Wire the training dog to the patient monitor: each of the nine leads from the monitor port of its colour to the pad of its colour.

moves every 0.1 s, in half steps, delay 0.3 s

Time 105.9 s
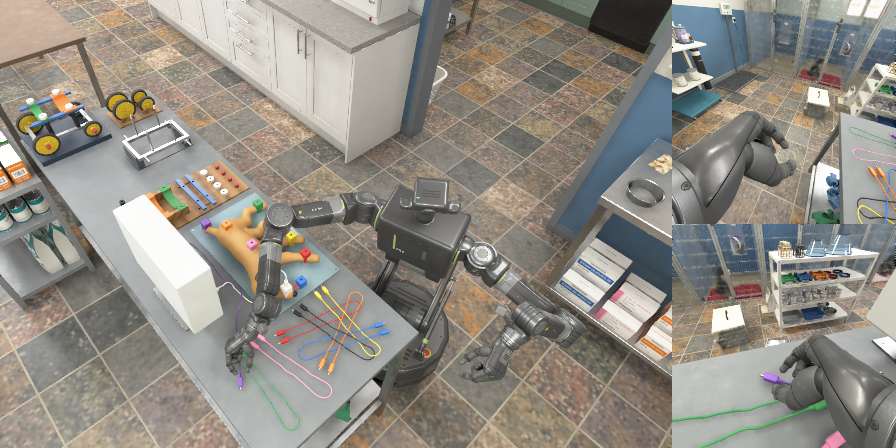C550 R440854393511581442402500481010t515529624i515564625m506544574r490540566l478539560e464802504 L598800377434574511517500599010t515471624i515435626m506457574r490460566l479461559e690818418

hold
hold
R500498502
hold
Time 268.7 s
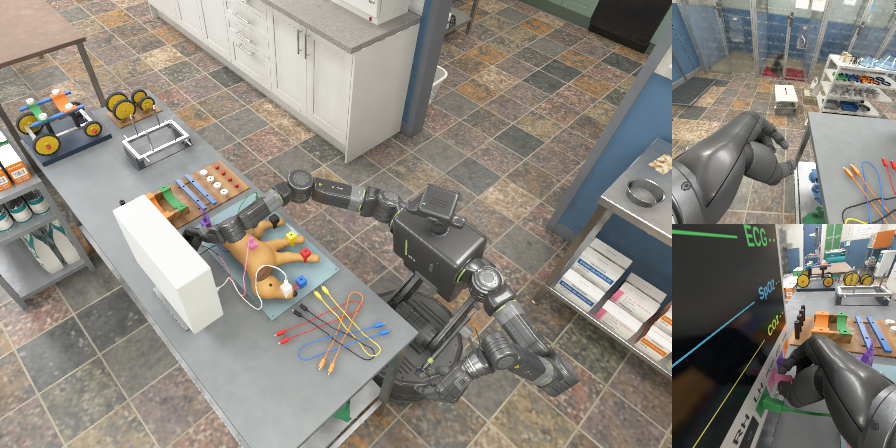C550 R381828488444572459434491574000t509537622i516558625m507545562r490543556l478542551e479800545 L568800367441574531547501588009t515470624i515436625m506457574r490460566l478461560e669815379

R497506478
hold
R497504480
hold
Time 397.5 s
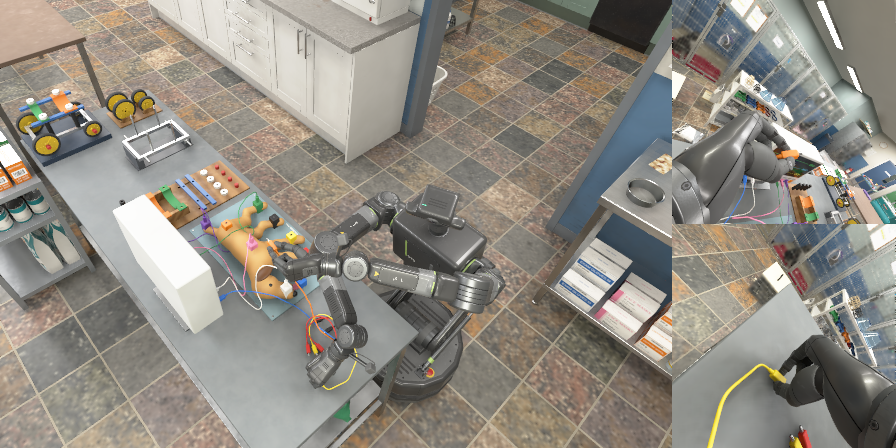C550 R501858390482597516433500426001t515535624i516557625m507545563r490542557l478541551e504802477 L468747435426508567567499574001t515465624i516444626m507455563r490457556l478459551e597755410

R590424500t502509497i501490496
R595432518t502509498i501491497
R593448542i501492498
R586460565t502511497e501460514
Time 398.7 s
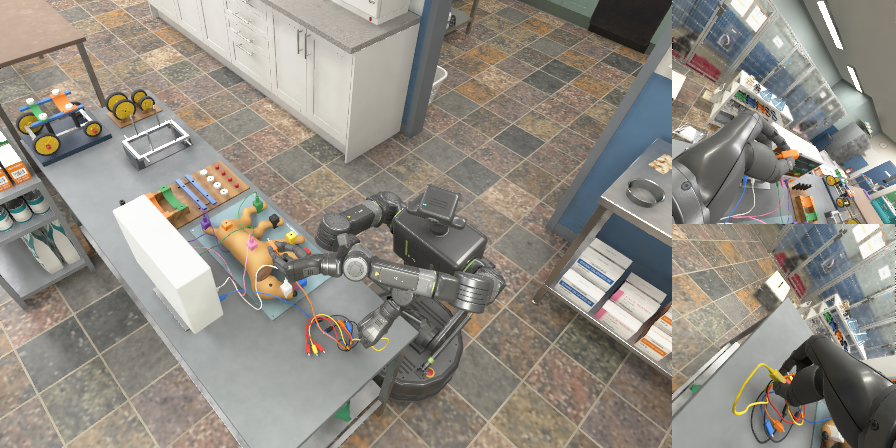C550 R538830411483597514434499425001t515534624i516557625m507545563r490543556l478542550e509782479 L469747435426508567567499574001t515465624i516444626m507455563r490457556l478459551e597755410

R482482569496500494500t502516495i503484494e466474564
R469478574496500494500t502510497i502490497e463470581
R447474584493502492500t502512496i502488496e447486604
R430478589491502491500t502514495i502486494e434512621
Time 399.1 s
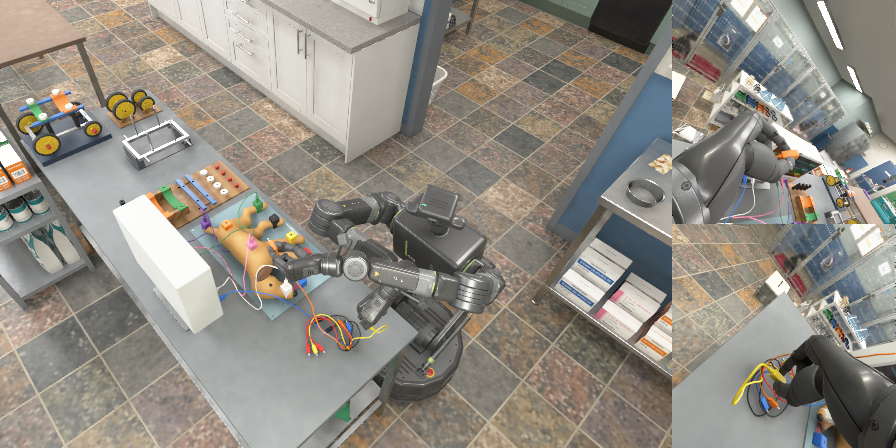C550 R538826424485598512434499425001t515535624i516557625m507545563r490543556l478542550e503777489 L469747435426508567567499574001t515465624i516444626m507455563r490457556l478459551e597756410

R420480591489500489500t501508498i501491497e435526637
R427492579491500491500
R440508560493500492500
R453520541494500494500t502510497
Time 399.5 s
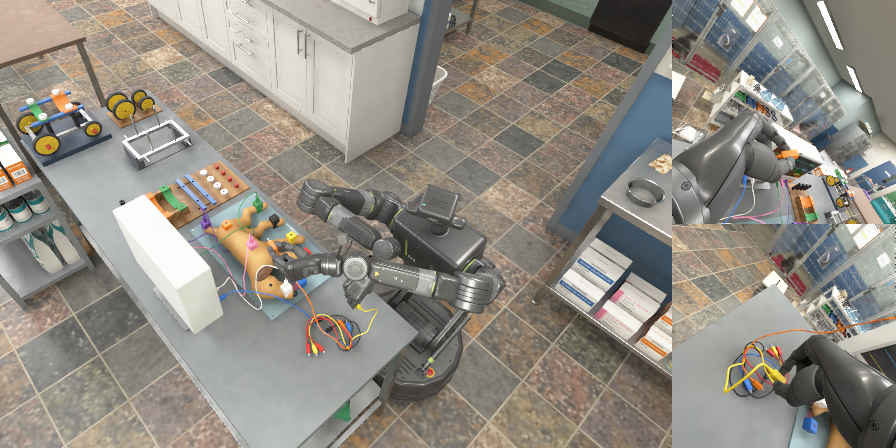C550 R527822440491599506433498426002t515534624i516557625m507545563r490543556l478542550e493773508 L469747435426508567567499574001t515465624i516444626m507455563r490457556l478459551e597756410

R456524531496500494500
R456526529496500496500t501509497e478552562
R456534525496500496500
R457540523494500496500
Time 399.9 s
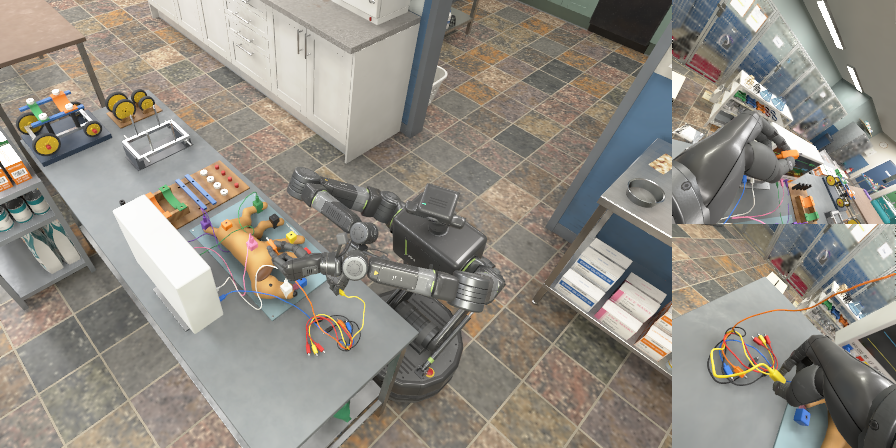C550 R515824452496600501433498426002t515534624i516557625m507545563r490543556l478542550e484781530 L468747435426509567567499574001t515465624i516444626m507455563r490457556l478459551e597755410

R459540519494500496500
R457548519494500494500
R453564521494500494500
R451576519493500492500
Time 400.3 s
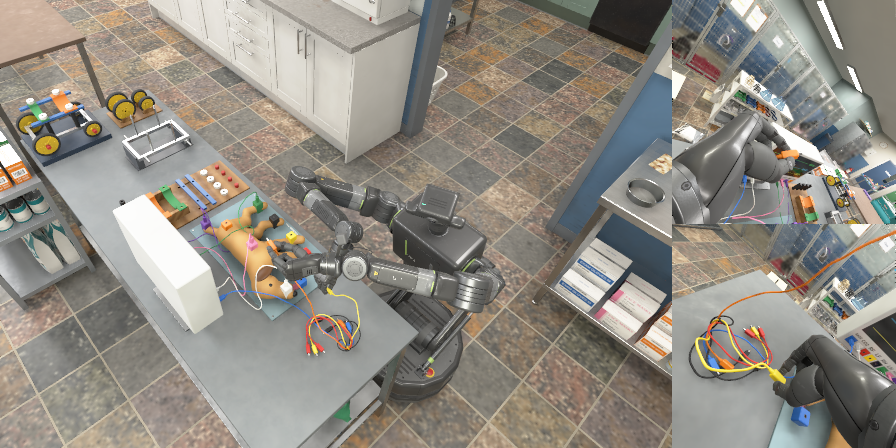C550 R505832457500600497433497426002t515534624i516557625m507545563r490543556l478542550e481791542 L468747435426509567567499574001t515465624i516444626m507455563r490457556l478459551e597756410

R457582513494500494500
R470568508494500496500
R488536503
Rt502511497i502489496
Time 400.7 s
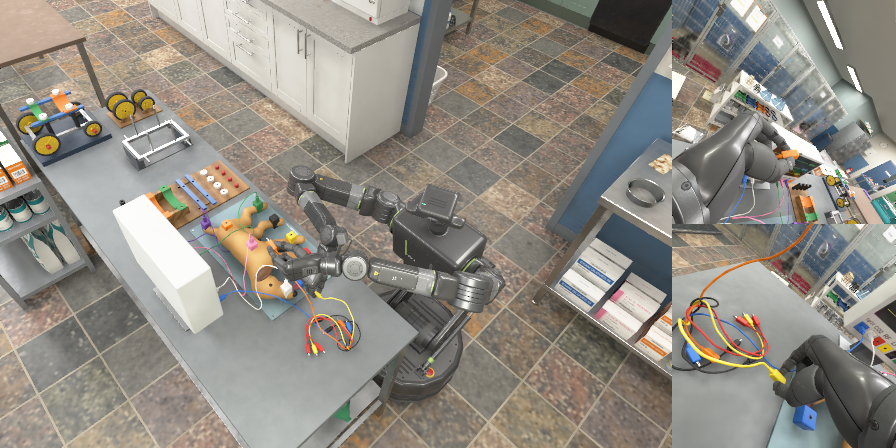C550 R496845460504600493433497426002t515534624i516557625m507545563r490543556l478542550e480802554 L468747435426509567567499574001t515465624i516444626m507455563r490457556l478459551e597756410

Rt501509498i501491497
hold
hold
hold
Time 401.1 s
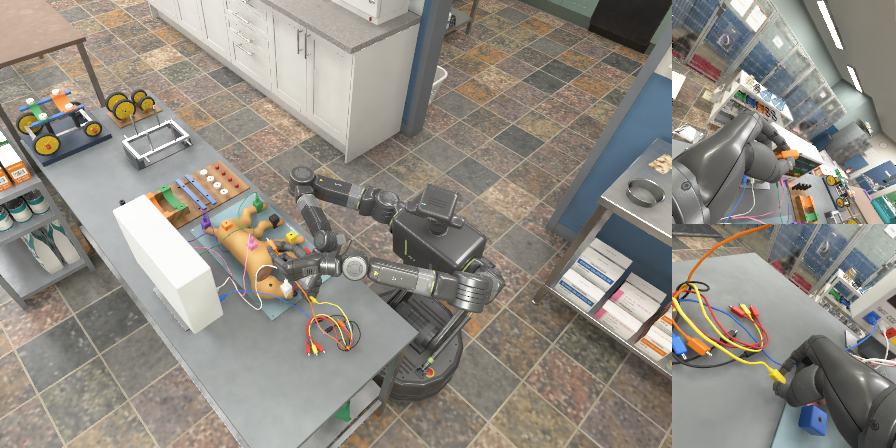C550 R493852461505599491433497426002t515534624i516557625m507545563r490543556l478542550e481808559 L468747435426508567567499574001t515465624i516444626m507455563r490457556l478459551e597756410

hold
R504496498
hold
hold
hold
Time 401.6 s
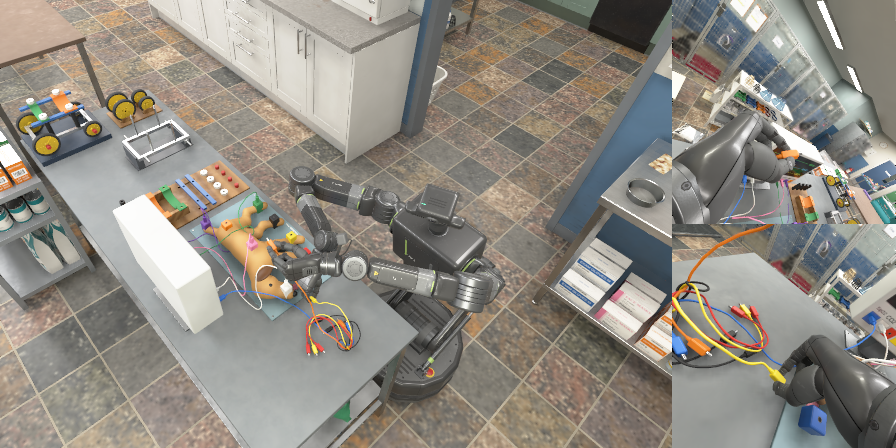C550 R493852461505599491433496426002t515534625i516557625m507545563r490543556l478542550e481808559 L468747435426509567567499574001t515465624i516444626m507455563r490457556l478459551e597756410

hold
hold
hold
hold
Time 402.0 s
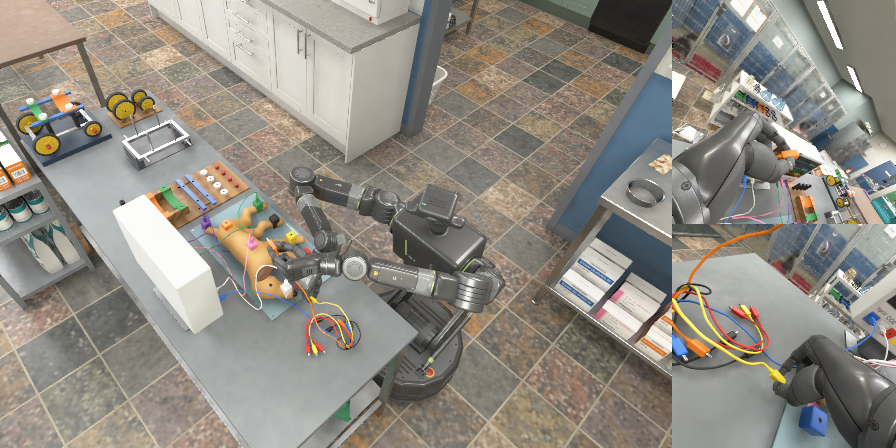C550 R493852460505599491433496426002t515534625i516557625m507545563r490543556l478542550e481808558 L468747435426509567567499574001t515465624i516444626m507455563r490457556l478459551e597756410

hold
hold
hold
hold
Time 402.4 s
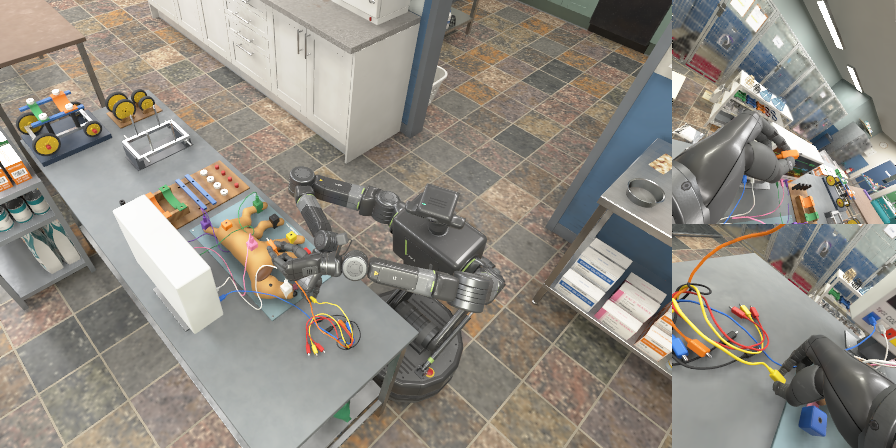C550 R493852460505599491433496426002t515534625i516557625m507545563r490543556l478542550e481808558 L468747435426509567567499574001t515465624i516444626m507455563r490457556l478459551e597756410

hold
L535478476507504508500e526512466
L567460452513506515500e554516442
L590446432517508519500e572522429
R504496498500500500500 L590446438517508519500e566530434
L585444444517508519500
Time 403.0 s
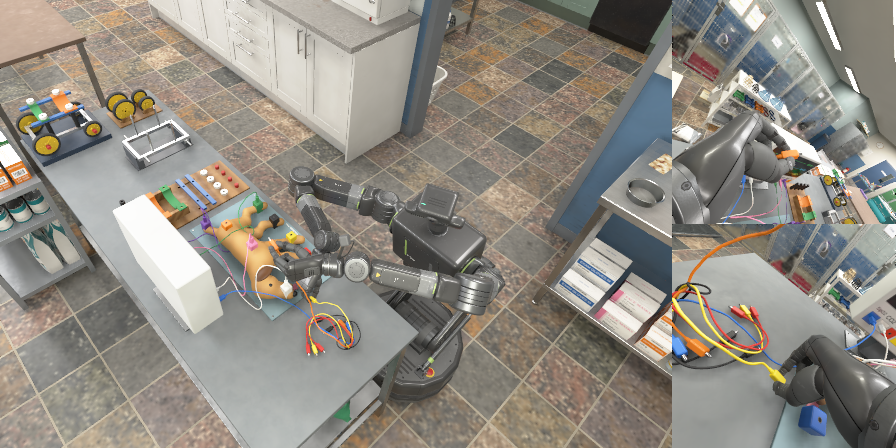C550 R493852461505599490433496426002t515534625i516557625m507545563r490543556l478542550e481808558 L470746434426507567568499574001t515465624i516444626m507455563r490457556l478459551e598756408

L581444449517508519500
L583440449517508519500
L583438449515508519500
L583432453517508519500
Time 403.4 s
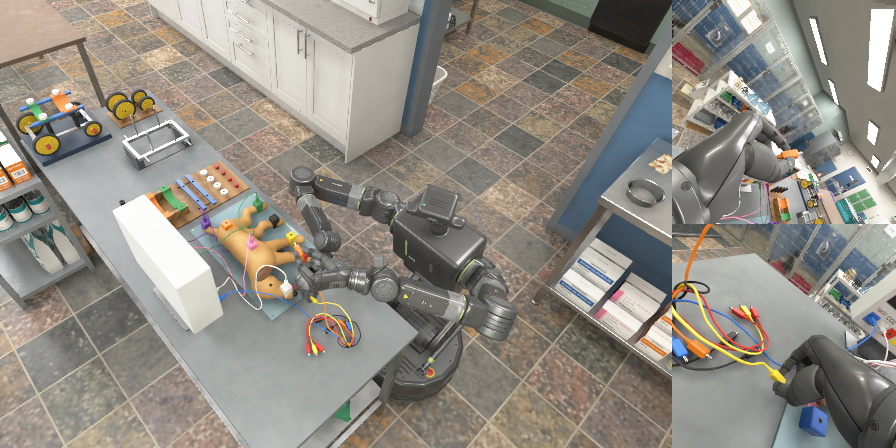C550 R493852460505599490433497426002t515534625i516557625m507545563r490543556l478542550e481808558 L489733420431487571572500570001t515465624i516444626m507455563r490457556l478459551e612761395

L581430455517510519500
L582424461517510521500
R502498502 L580420461519510521500
L580416465519510521500
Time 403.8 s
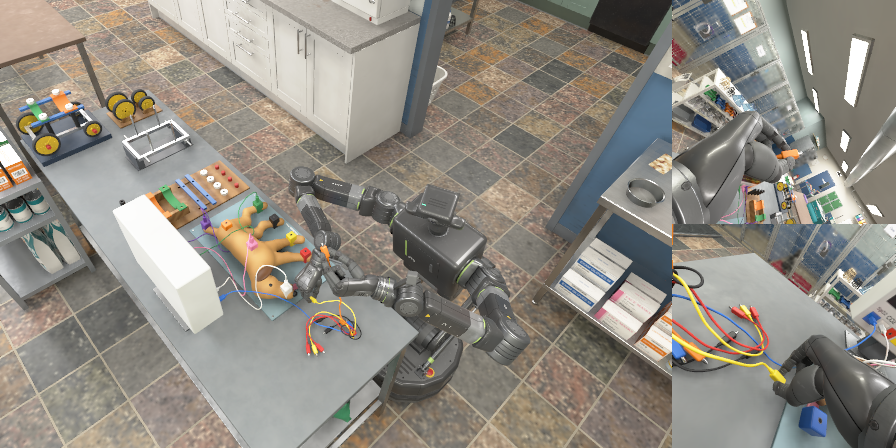C550 R493852460506599491433497426002t515534625i516557625m507545563r490543556l478542550e481808559 L505720410437470572575501566001t515465624i516444626m507455563r490457556l478459551e621773384

L580416467517510521500
L582416465517508519500
L582420465517508517500e516498499
L584424465515506517500e520492501
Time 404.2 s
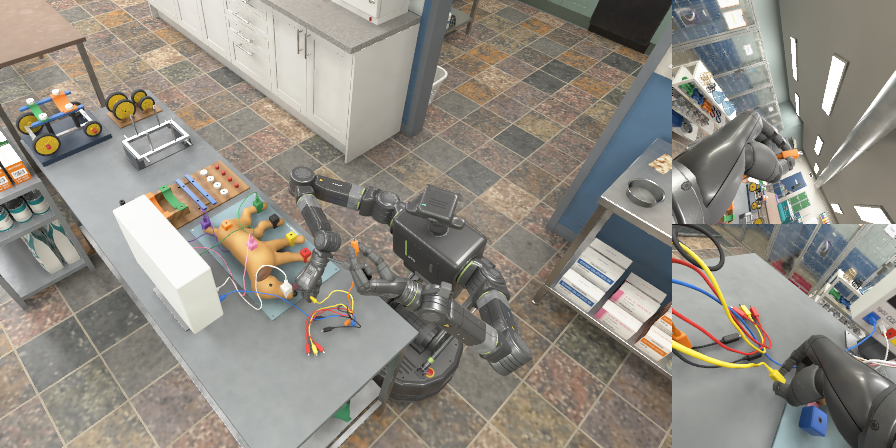C550 R493852460505599490433497426002t515534625i516557625m507545563r490543556l478542550e481808559 L521703402447453571579504561001t515465624i516444626m507455563r490457556l478459551e623780380

Re500492498 L588426462513504517500e524492500
L592432462513498513500e532488502
L598436464511494509500
L602440461510490507500
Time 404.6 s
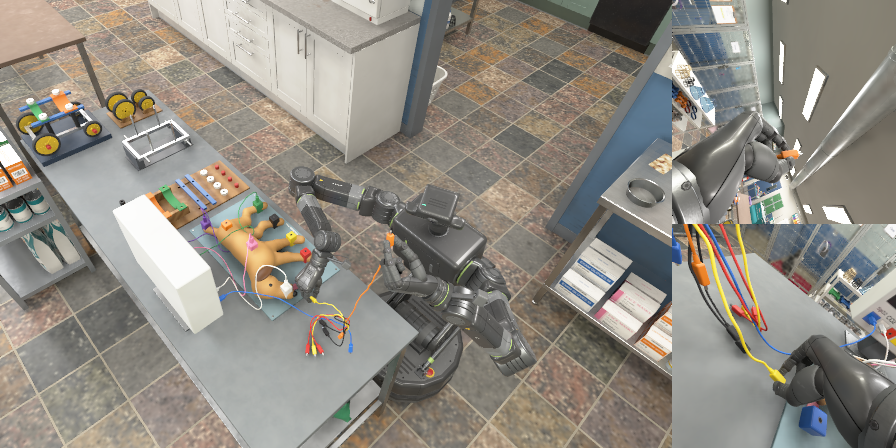C550 R493852460505599491433497426002t515534625i516557625m507545563r490543556l478542550e481808559 L538688394457439567581507558001t515465624i516444626m507455563r490457556l478459551e626780379

L602444459512488505500
L599452455512486505500
L589464454510486505500
L556480470506490504500
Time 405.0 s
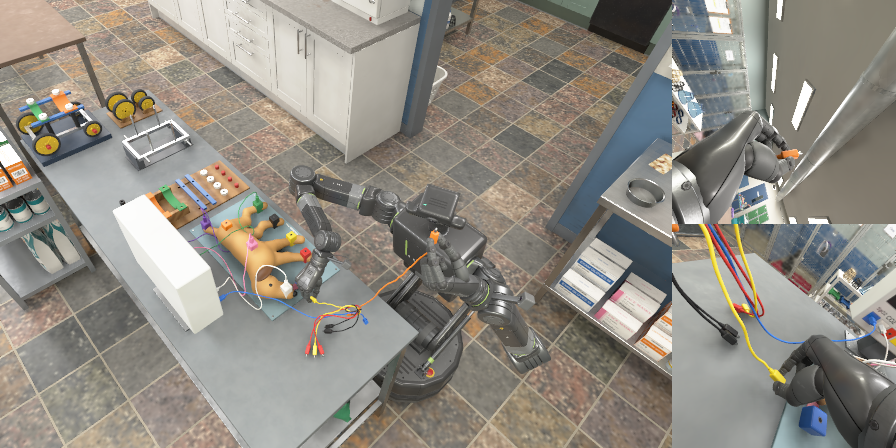C550 R493852460505599491433497426002t515534625i516557625m507545563r490543556l478542550e481807559 L557675386459432560578507562001t515465624i516444626m507455563r490457556l478459551e635777380

L523492488
hold
hold
L500496504
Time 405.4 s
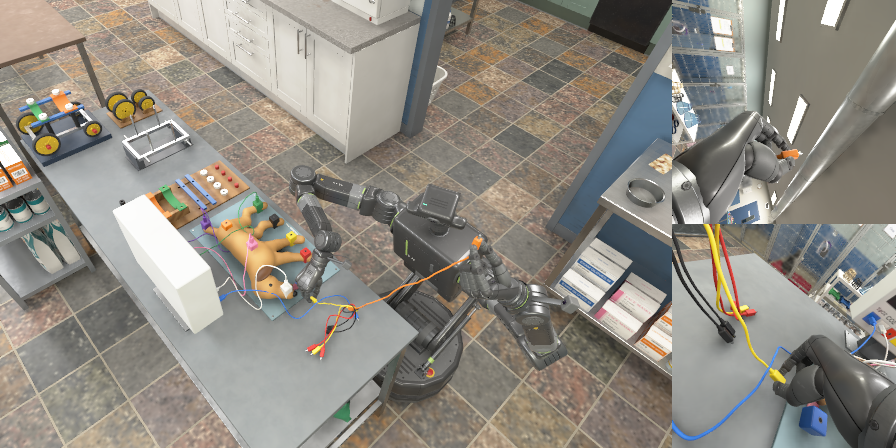C550 R493852460505599491433497426002t515534625i516557625m507545563r490543556l478542550e481807559 L572669378456427553573506568001t515465624i516444626m507455563r490457556l478459551e644775382

hold
hold
hold
hold
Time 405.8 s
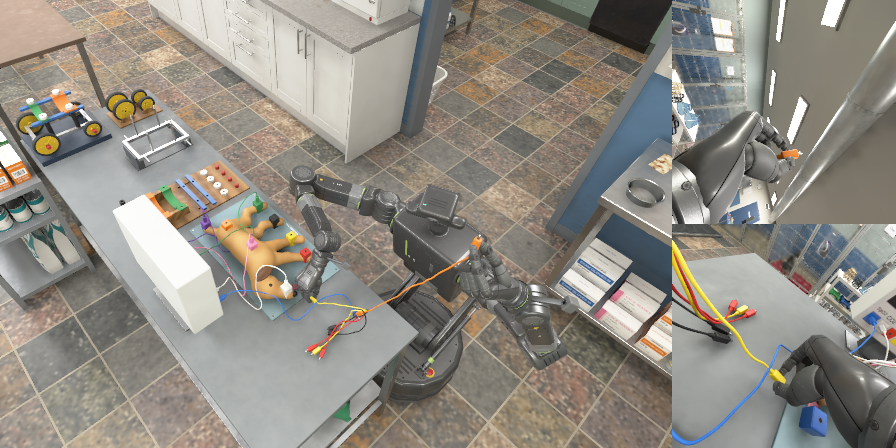C550 R493852460505599491433497426002t515534625i516557625m507545563r490543556l478542550e481807559 L571669378456427552573505568001t515465624i516444626m507455563r490457556l478459551e645775382

hold
hold
hold
hold
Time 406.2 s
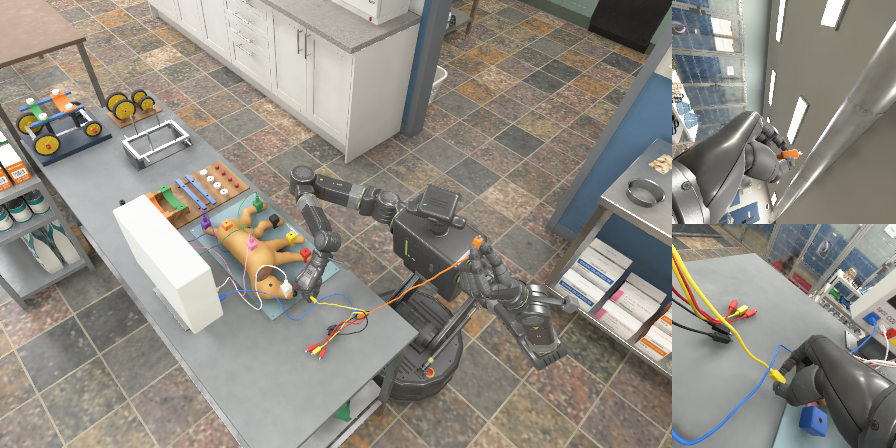C550 R493852460505599491433497426002t515534625i516557625m507545563r490543556l478542550e481807559 L571669378456427552573505568001t515465624i516444626m507455563r490457556l478459551e645775382

L513474511502502504500
L524450523503502510500
L530432530501502514500
L530432530501500516500e491462523
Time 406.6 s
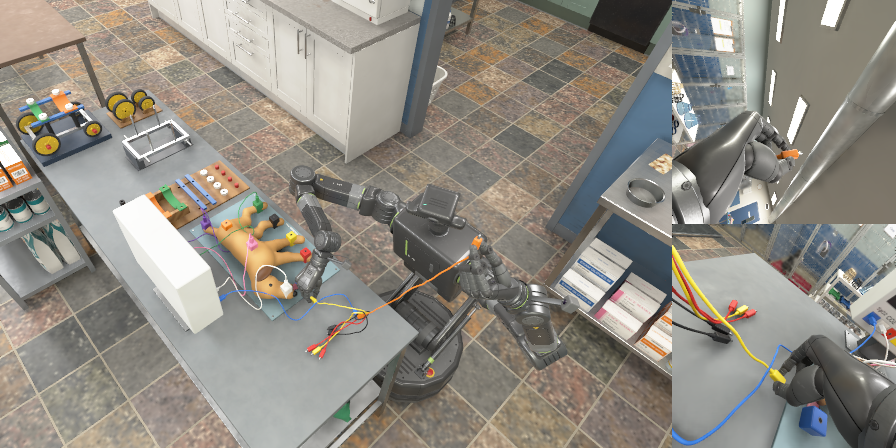C550 R493852460505599491433497426002t515534625i516557625m507545563r490543556l478542550e481807559 L571669378456427552573505568001t515465624i516444626m507455563r490457556l478459551e645775382

L528434528503500516500
L530436526503500514500
L528436526503502514500
L530436526503502514500
